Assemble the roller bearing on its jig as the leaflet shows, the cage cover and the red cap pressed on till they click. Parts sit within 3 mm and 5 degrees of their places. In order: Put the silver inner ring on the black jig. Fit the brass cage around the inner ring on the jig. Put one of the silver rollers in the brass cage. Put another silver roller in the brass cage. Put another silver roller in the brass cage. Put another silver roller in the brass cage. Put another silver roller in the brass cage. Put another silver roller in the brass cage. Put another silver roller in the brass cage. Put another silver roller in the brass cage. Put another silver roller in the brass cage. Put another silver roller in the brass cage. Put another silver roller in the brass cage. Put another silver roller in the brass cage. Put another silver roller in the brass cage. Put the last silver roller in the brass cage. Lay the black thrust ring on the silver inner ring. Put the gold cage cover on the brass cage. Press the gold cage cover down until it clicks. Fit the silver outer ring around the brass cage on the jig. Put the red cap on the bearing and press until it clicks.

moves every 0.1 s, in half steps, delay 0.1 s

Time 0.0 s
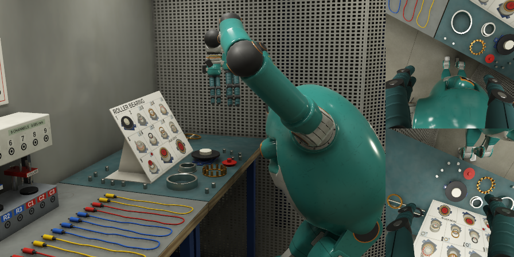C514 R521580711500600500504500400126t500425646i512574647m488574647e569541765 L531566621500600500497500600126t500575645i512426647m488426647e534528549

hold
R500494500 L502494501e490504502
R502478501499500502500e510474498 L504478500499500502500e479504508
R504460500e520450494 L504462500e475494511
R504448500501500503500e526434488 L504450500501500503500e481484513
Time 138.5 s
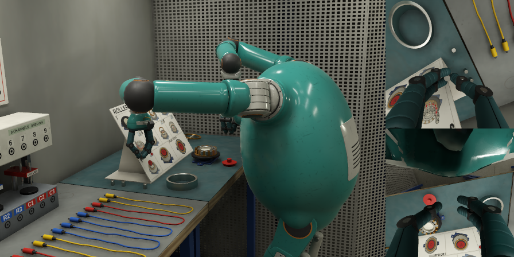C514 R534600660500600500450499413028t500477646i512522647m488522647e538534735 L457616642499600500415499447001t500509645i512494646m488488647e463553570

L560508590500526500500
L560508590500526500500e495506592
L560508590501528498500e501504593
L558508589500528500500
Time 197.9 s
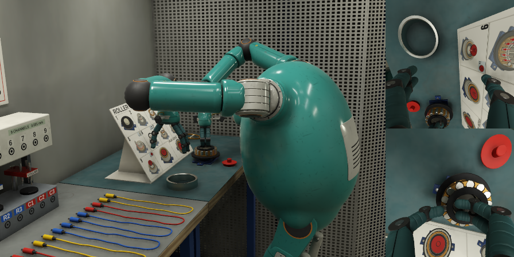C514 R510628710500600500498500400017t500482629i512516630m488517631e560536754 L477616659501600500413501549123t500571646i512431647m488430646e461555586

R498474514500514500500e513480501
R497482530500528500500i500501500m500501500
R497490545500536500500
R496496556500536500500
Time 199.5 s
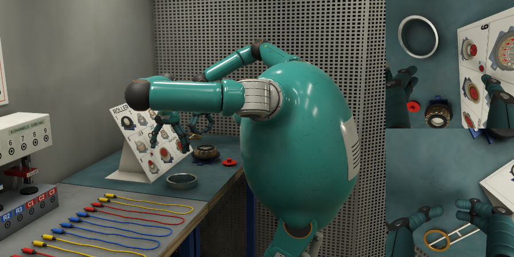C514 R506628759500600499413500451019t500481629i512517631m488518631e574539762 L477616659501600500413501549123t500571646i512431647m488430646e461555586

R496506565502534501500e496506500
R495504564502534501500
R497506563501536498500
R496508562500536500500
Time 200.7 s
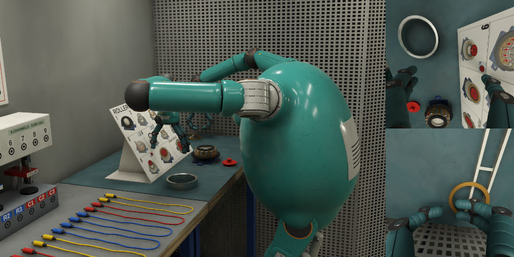C514 R504632790500600500402500522019t500481629i512517631m488518631e568548761 L477616659501600500413501549123t500571646i512431647m488430646e461555586

hold
hold
hold
hold
R496514498
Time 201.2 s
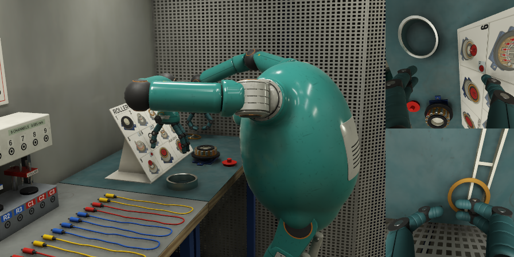C514 R504633791500600500402500522019t500481629i512517631m488518631e567549761 L477616659501600500413501549123t500571646i512431647m488430646e461555586

R494526495
R495532496
R498530499
R500528500
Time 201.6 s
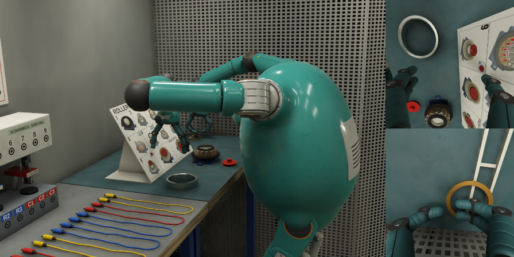C514 R503638791500600500402500522019t500481629i512517631m488518631e566552761 L477616659501600500413501549123t500571646i512431647m488430646e461555586

R500526500
R500522500
R500516500
R500514500
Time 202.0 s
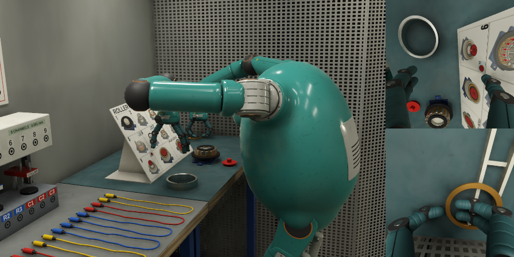C514 R503643791499600500403499522018t500481629i512516630m488517630e565555761 L477616659501600500413501549123t500571646i512431647m488430646e461555586

Rt500505500i500497501m500497501
R503514499i500497501m500496501
R503514499500500496500t500505500i500497501m500496501
R505514498t500499500i500496500m500496500
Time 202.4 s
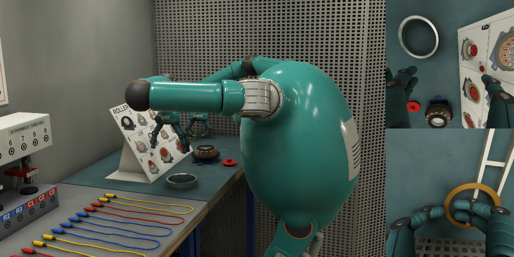C514 R502643791498600501403498522011t500486629i512514630m488514630e565555761 L477616659501600500413501549123t500571646i512431647m488430646e461555586

Ri500496501m500496500
Ri500496501m500495500
Ri500496501
Rt500499500i500498500
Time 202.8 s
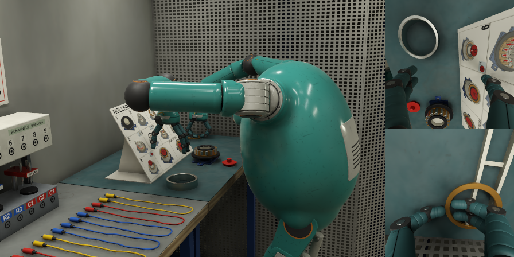C514 R502642791498600501403498522010t500484629i512509631m488513631e565555761 L477616659501600500413501549123t500571646i512431647m488430646e461556586

Ri500501500m500495500
hold
Rt500501500i500499500m500500499
Rt500504499i500497499m500498499
Rt500507497i500494497m500495498
Rt500509495i500493496m500492497
Rt500509495i500492495
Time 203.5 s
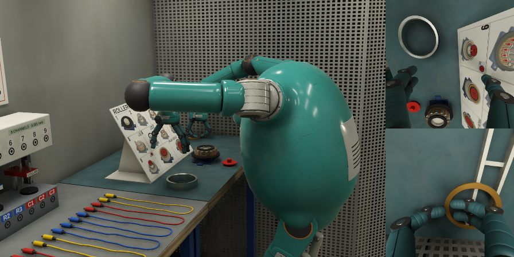C514 R502643791498600501403498522008t500486629i512508631m488513630e565555761 L477616659501600500413501549123t500571646i512431647m488430646e461555586

R507512499i500491495m500492497
R507508499m500494499
hold
Rt500508496i500490495
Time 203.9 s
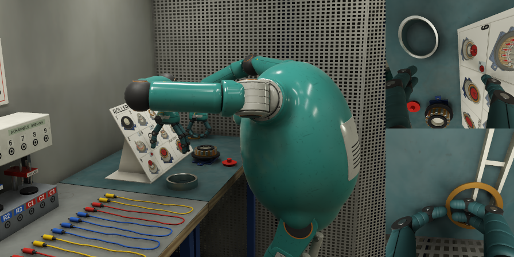C514 R503643791499600501403498522005t500487629i512508631m488510629e565554761 L477616659501600500413501549123t500571646i512431647m488430646e461555586

Rt500509495
hold
R503508497
R501504498499500497500
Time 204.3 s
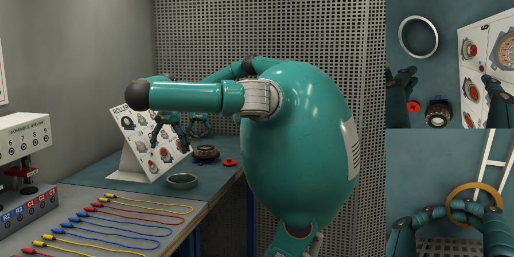C514 R503643791499600501403499522005t500487629i512508631m488510629e565554761 L477616659501600500413501549123t500571646i512431647m488430646e461555586

R500498500500500500500
R498494499
R497488501
R498484499
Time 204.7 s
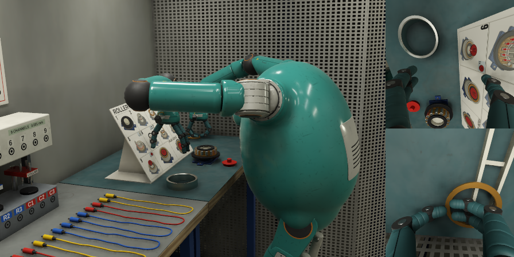C514 R503641791499600501403499522005t500487629i512508632m488510630e566554761 L477616659501600500413501549123t500571646i512431647m488430646e461555586

R500482500e499484497
R500482500i500490493
R500482500
R500482500
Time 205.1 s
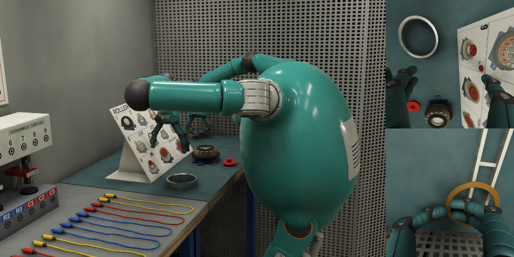C514 R502637791499600501403499522005t500487629i512508632m488510630e566551761 L477616659501600500413501549123t500571646i512431647m488430646e461555586

R502484501
hold
R500498500
hold
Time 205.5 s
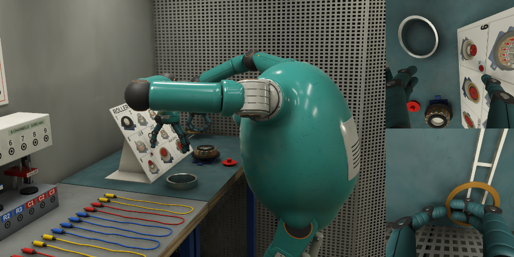C514 R503635791499600501403499522005t500487629i512508632m488510630e566550761 L477616659501600500413501549123t500571646i512431647m488430646e461555586

hold
R503490484500486500500
R508478464500470500500
R513472444500464500500
R517476426500464500500
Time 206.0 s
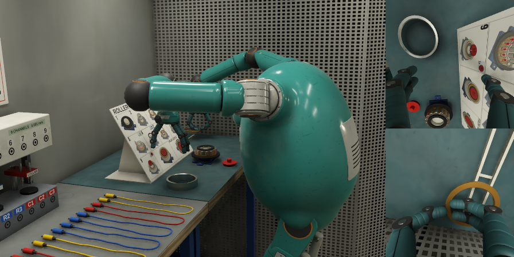C514 R504631784499600501400499504005t500487629i512508632m488510630e571545762 L477616659501600500413501549123t500571646i512431647m488430646e461555586

R520480414500464500500e530460501
R520480410498464499500
R518480409498466499500
R521484408499466497500
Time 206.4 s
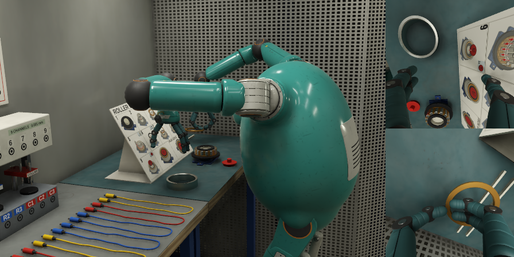C514 R509627765499600501403499477005t500487629i512508632m488510630e577537762 L477616659501600500413501549123t500571646i512431647m488430646e462555586

R516480408498464499500
R514480407498464499500
R512482408498466499500e493476490
R510482408498466499500
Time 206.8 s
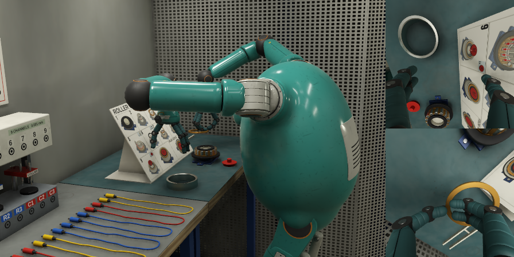C514 R512622744499600501412499452005t500487629i512508632m488510630e578532761 L477616659501600500413501549123t500571646i512431647m488430646e462555586

R508480407498464499500
R506482406498464499500t500508496i500489492
R504486407498466499500
R503492413498466499500e461486480
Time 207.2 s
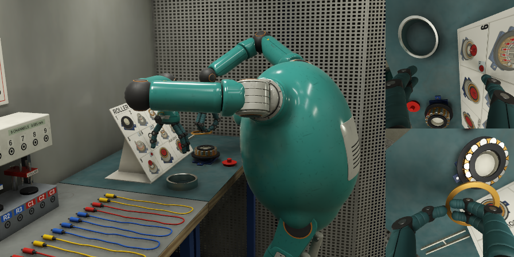C514 R514619722499600501430500428005t500487629i512508631m488510630e573529758 L477616659501600500413501549123t500571646i512431647m488430646e461555586

R503502427498464499500
R503514442498466499500
R502522463498480499500
R502524481
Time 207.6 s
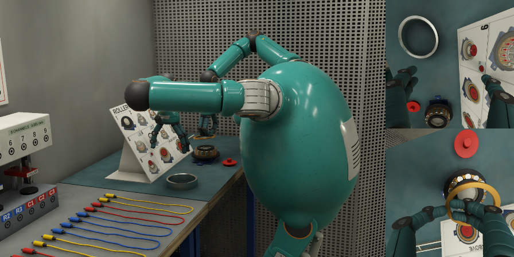C514 R514621711500600500445500416005t500487629i512508631m488510630e565529755 L477616659501600500413501549123t500571646i512431647m488430646e461555586

R501514494
hold
R500500500
hold
R500502500
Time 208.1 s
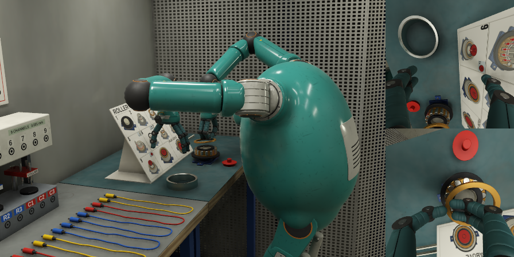C514 R515623710500600500445500416005t500487629i512508631m488510630e564530754 L477616659501600500413501549123t500571646i512431647m488430646e461555586

R502514501
R504524502
R502520501
R500512500
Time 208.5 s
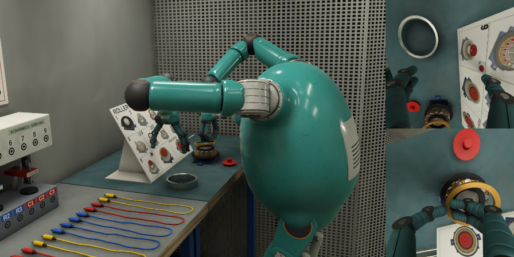C514 R515627710500600500445500416005t500487629i512508631m488510630e563532755 L477616659501600500413501549123t500571646i512431647m488430646e461555586

R500510500
R502508501
R501506503
R501506503
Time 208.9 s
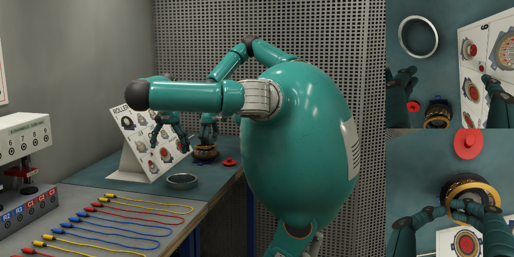C514 R515629711500600500445500416005t500487629i512508631m488510630e563533755 L477616659501600500413501549123t500571646i512431647m488430646e461555586

R501504503
R501504503
hold
hold
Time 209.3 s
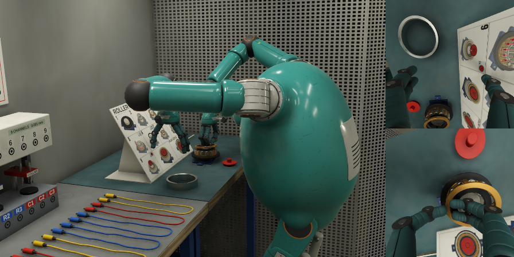C514 R515629711499600500445500416005t500487630i512507631m488510630e563533755 L477616659501600500413501549123t500571646i512431647m488430646e461555586

hold
R499502502501500498500t500506497i500492495m500495498
Rt500502499i500497498m500498499
Rt500499500i500501500m500501500
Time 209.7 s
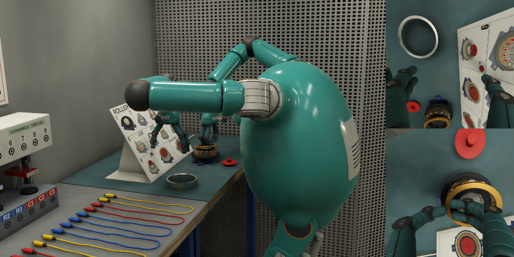C514 R515629711500600500445500416005t500486630i512507631m488510630e562533755 L477616659501600500413501549123t500571646i512431647m488430646e461555586

Rt500498500i500502500m500502500
Rt500496500i500504500m500504500
Rt500496500i500504500
R500500500t500497500i500504501
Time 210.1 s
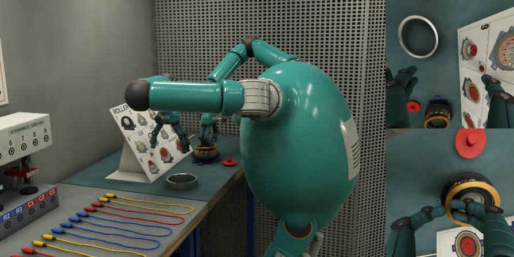C514 R515629711500600500445500416010t500484629i512509630m488513630e562534755 L477616659501600500413501549123t500571646i512431647m488430646e461555586

Rt500499500i500504501
Rt500501500
R502500501i500503501
R503500503
hold
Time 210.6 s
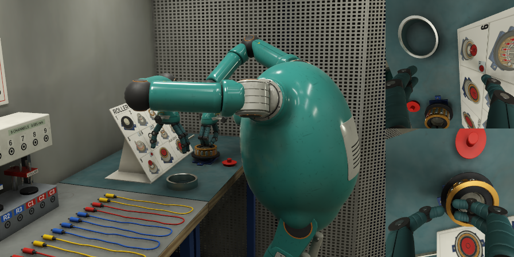C514 R515629711500600500445500416014t500483629i512513631m488514630e563533755 L477616659501600500413501549123t500571646i512431647m488430646e461555586

hold
Ri500500501
hold
R499500497t500496500i500507500m500504500
R495488491t500488501i500517500m500513501
R491476482t500483503i500528504m500520505
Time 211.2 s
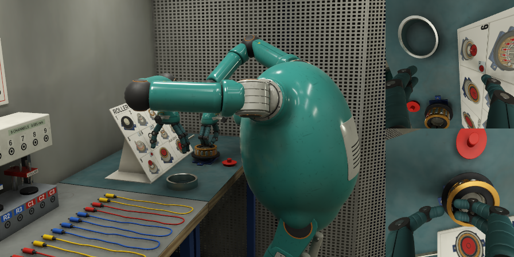C514 R515627710500600500445500416030t500476630i512524632m488522631e563533755 L477616659501600500413501549123t500571646i512431647m488430646e461555586

R482476472t500482508i500520507m500519508e482482483
R478482466t500489506i500510506e470484475
R479488468i500501503
R487496476t500498502i500500503m500504503
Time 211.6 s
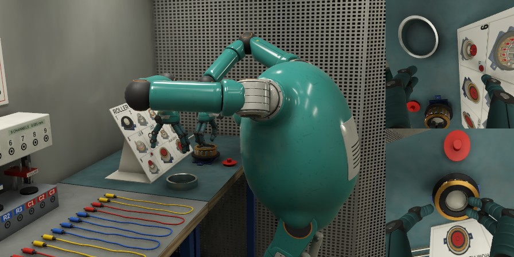C514 R511624704500600500445500416059t500462637i512539639m488537638e557530751 L477616659501600500413501549123t500571646i512431647m488430646e461555586

R492498488499500502500t500497504i500501503m500503503
hold
Ri500500501
hold
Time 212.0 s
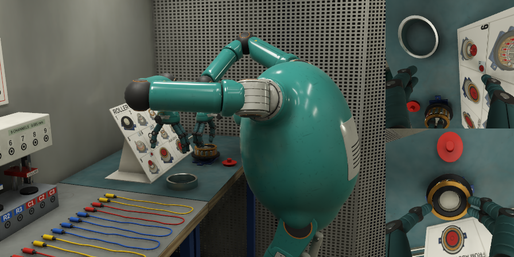C514 R510624703500600500445500416064t500459641i512540641m488540641e556530750 L477616659501600500413501549123t500571646i512431647m488430646e461555586

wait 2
R501506503
R501510503
R502512501
R500512500
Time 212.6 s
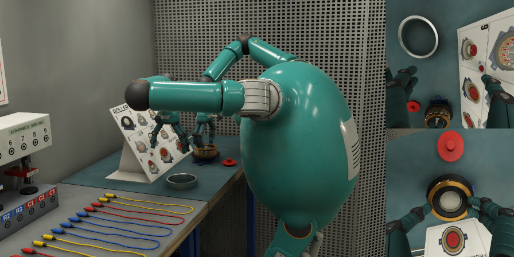C514 R510625703500600500445500416064t500459641i512540641m488540641e556531750 L477616659501600500413501549123t500571646i512431647m488430646e461555586

R500514500
R500518500
R502524501
R501530503t500501500
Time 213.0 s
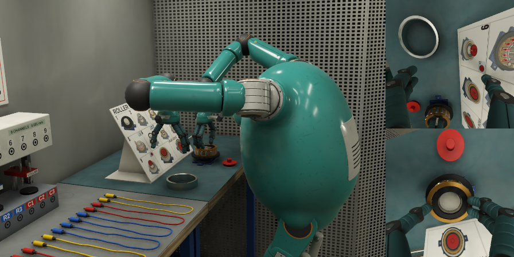C514 R510626703499600500445500416064t500458640i512539641m488539641e556532750 L477616659501600500413501549123t500571646i512431647m488430646e461555586

Ri500501501
R503526503t500502501
R503514503i500502502m500502502
R503500503t500503502
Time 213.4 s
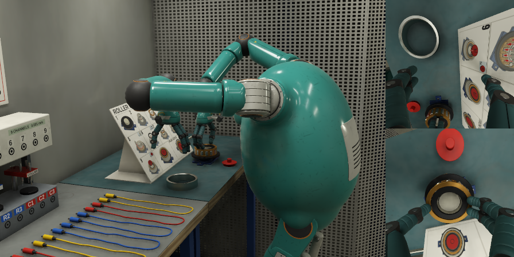C514 R510626703500600500445500416064t500457639i512539640m488539640e556532750 L477616659501600500413501549123t500571646i512431647m488430646e461556586

R502490501i500502502m500502502
R498484499t500502501
R499484497t500499500i500499500
Ri500499499m500499499
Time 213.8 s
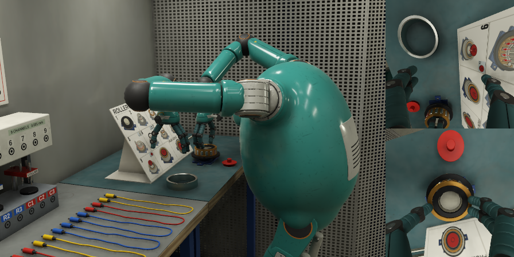C514 R510624703500600500445500416064t500460641i512541642m488541642e557531750 L477616659501600500413501549123t500571646i512431647m488430646e461555586

hold
hold
R492486516501502498500t500502499i500499500m500499500 L508502484
R486470535501506498500t500506500i500495500m500495500 L518504466
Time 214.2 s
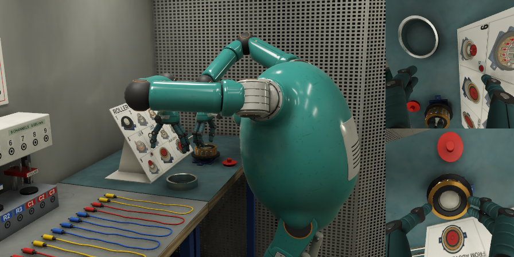C514 R510622704500600500445500416064t500459640i512540641m488540641e557530751 L478616658501600500413501549123t500571646i512431647m488430646e461555585

R478460556500510500500t500502498i500499500m500499500 L525516450
R473460573500510500500t500505500i500496499m500496499e533488513 L530532439
R468462584500508500500t500509498i500493498m500493498e528490511 L533540434499500502500
R465462590502508501500t500512498i500490498m500490498 L532542436
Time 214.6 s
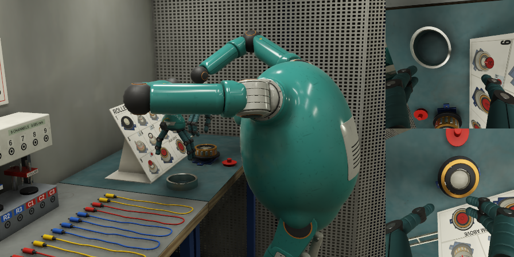C514 R504613719500600500439500420052t500466639i512535640m488535640e564528753 L484621645500600500413500549123t500571646i512430647m488430646e462557574

R467466590503508499500t500494499i500503498m500503498 L528540445
R465462590501508498500t500493501i500504500m500504500 L523532455
R468464589500510500500t500499499i500501499m500501499 L517528468
R468466587502510501500t500496499i500504500m500503500 L511522481
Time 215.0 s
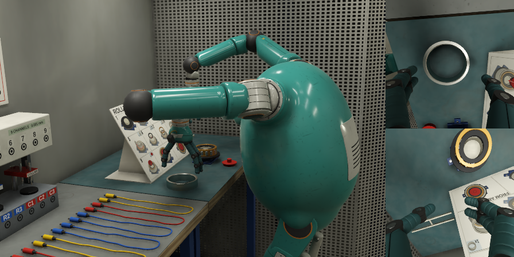C514 R496605738500600500434500425052t500465639i512535639m488535639e567529755 L489629635500600500413500549123t500571646i512430647m488430646e463560566

R471472577503508499500e489500495 L506512492
R475478563501508498500m500504500e484500492
R481488546
R487496532
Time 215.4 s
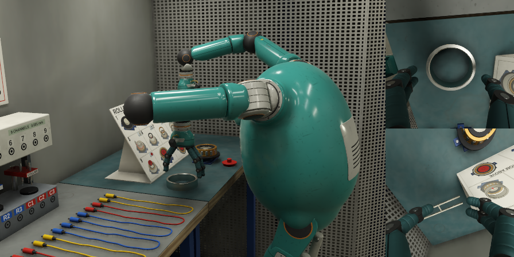C514 R491600753501600500430500428059t500461638i512538639m488538639e564530754 L490631634500600500413500549123t500571646i512430647m488430646e463561565

R494502517
hold
hold
hold
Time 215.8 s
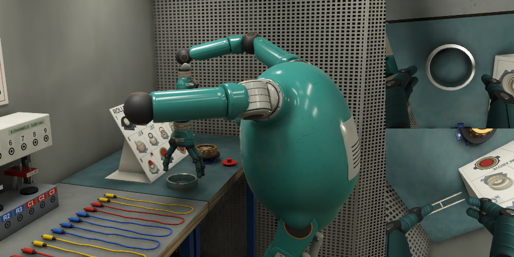C514 R490600755501600500431500428060t500461638i512538639m488538639e563530754 L490630634500600500413500549123t500571646i512430647m488430646e463561565

R500500500
L498502499
L494510495
L491518491502500501500
L494526493
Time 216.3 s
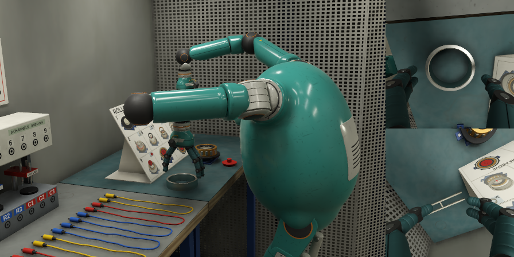C514 R490600755501600500431500428060t500461638i512538639m488538639e563530754 L489632633500600500413500549123t500571646i512430647m488430646e464562564

L499532497
L500528500
L500518500
L500508500e501498503
